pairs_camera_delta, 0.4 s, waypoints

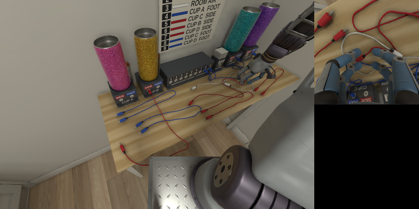R 481 -136 651, -1 44 90, -99 9 -6, 23, tips 18 -19 146, 18 20 147, -18 19 147, -18 -19 147. Base. Head 0 55. Camera 493, 0 -58 -82

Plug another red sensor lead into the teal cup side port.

position x=+2 y=-3 z=-22 rotation rx=-9.2 ry=+0.9 rz=-0.6 grip=-1 thumb thumb_x=+0 thumb_y=+0 thumb_z=+0 index index_x=+0 index_y=+0 index_z=+0 middle middle_x=+0 middle_y=+0 middle_z=+0 ring ring_x=+0 ring_y=+0 ring_z=+0 | base forward=+0 left=+0 turn_left=+0.0
